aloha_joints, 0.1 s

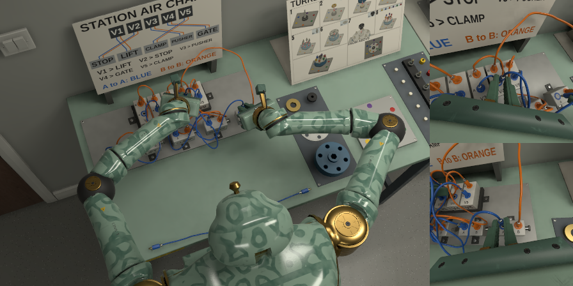R joints 96 55 -98 122 61 -73 92, 564 -206 88, 68 12 -72, 17 -99 0, 12. L joints 95 12 -92 78 72 -61 64, 659 -46 100, 59 -35 -72, -51 -86 0, 12. Torso joints 274. Base. Camera -51 175 1461, 36 -17 -92, -36 -93 3
[1.660, 0.211, -1.606, 1.367, 1.250, -1.073, 1.119, 0.11, 1.684, 0.961, -1.714, 2.122, 1.066, -1.271, 1.599, 0.11, 0.274, 0.000, 0.000, 0.000]

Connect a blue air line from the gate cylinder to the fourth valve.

[1.651, 0.210, -1.608, 1.362, 1.241, -1.065, 1.117, 0.00, 1.670, 0.958, -1.717, 2.120, 1.047, -1.266, 1.606, 0.00, 0.274, 0.000, 0.000, 0.000]
